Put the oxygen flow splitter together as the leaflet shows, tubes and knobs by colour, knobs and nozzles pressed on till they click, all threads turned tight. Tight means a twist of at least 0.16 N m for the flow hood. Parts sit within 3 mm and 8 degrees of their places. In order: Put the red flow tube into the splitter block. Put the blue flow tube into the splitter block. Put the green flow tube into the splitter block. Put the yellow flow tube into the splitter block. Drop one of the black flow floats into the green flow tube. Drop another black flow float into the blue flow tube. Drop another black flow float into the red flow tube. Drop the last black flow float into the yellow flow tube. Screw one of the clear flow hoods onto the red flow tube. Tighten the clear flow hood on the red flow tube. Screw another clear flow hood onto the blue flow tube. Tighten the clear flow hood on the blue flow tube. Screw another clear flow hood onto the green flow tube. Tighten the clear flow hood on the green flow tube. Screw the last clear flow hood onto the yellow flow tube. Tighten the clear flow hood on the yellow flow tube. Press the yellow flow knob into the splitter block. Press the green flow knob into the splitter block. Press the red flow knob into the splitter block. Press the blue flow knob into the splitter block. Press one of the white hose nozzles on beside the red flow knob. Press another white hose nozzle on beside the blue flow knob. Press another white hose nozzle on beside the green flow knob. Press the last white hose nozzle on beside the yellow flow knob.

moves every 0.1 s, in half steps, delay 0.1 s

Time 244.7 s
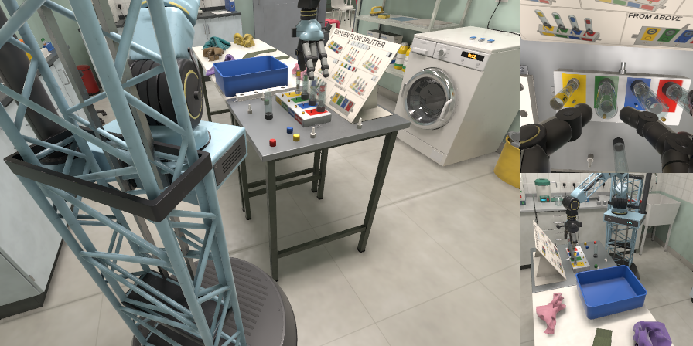C537 R541586530500600499557499418036t500469676i530614666m500529678r470611667e468461460

R500500500500400500500t500499500i500510492r500512491
R500500498500400502500i500506495r500508493
R500500500500400502500r500504496
R500500500500400502500
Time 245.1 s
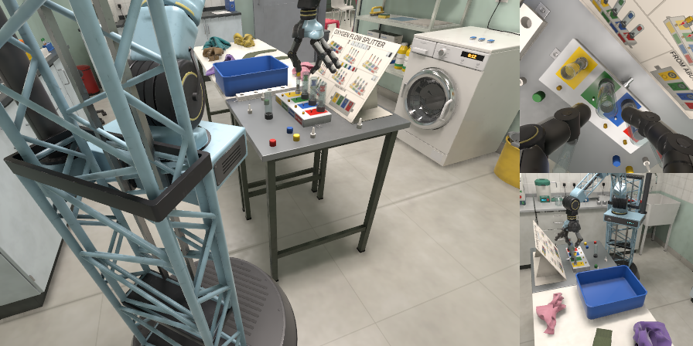C537 R541586530500600499597500475037t500468676i530624658m500529678r470623658e475459455

R500498500500398500500i500501499
R500498500502398500500
R500500500500400500500
R500502500500400500500
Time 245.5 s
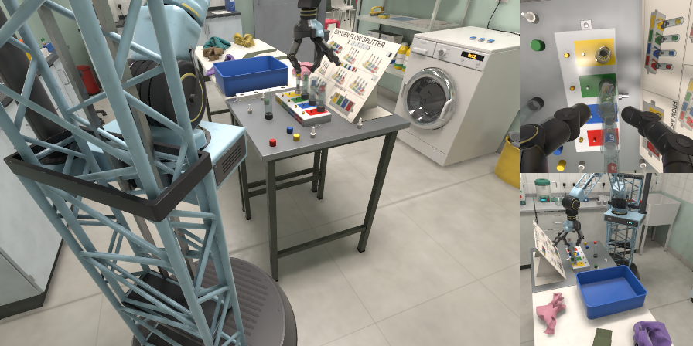C537 R541586530500600500593500538037t500468676i530624657m500529678r470624657e482457450

R500500500500400500500
R500500498500400502500
R500500498500400502500
R500500500500400500500
